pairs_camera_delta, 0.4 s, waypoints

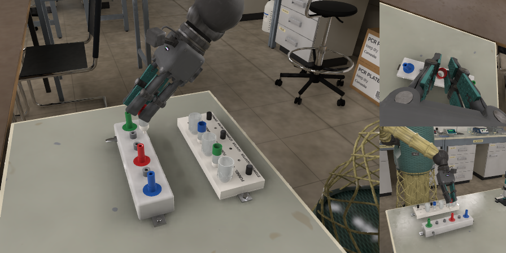R -95 -40 626, -63 74 25, -33 -54 77, 18. Camera 497, 1 -82 -57

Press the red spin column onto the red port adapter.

position x=-9 y=+18 z=-5 rotation rx=-0.2 ry=-0.2 rz=+0.3 grip=-18
